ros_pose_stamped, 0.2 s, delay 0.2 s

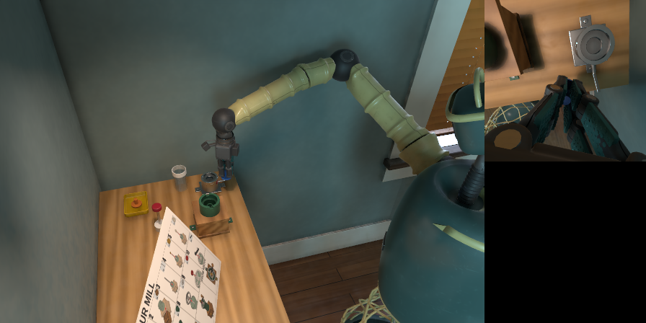R 796 -112 130, 0 0 -100, 19 -98 0, 8. Base. Camera 294 883 1099, 31 -71 -64, -92 -40 0
pose: {position: {x: 0.7962, y: -0.1118, z: 0.1300}, orientation: {x: -0.996, y: -0.094, z: -0.002, w: 0.002}}
gripper: {position: 0.0077}
base: {forward: 0.0000, left: 0.0000, turn_left: 0.000}

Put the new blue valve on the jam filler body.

pose: {position: {x: 0.8688, y: -0.1324, z: 0.1179}, orientation: {x: -0.998, y: -0.059, z: -0.006, w: -0.002}}
gripper: {position: 0.0000}
